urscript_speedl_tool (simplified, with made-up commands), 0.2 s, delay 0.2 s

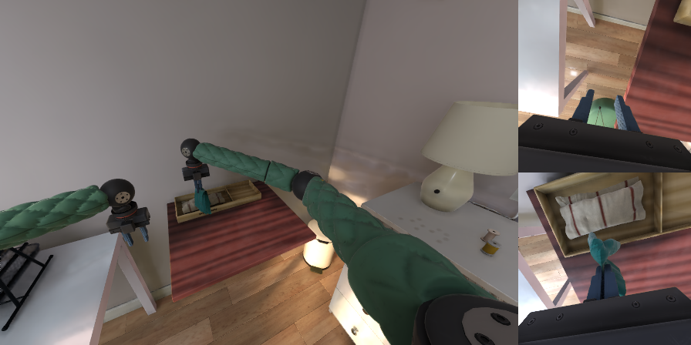R -284 481 713, 0 100 -1, 90 0 43, 2. L -439 530 458, 0 100 0, 91 1 42, 38. Base. Camera 650, 0 48 88, 100 -1 0

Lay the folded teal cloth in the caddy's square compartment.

right: speedl(in_tool([0.141, 0.135, 0.104, 0.00, 0.00, 0.00]), a=5)
right: rq_move(255)
left: speedl(in_tool([0.000, 0.000, 0.000, 0.00, 0.00, 0.00]), a=5)
left: rq_move(167)
set_base([0.000, 0.000, 0.00])
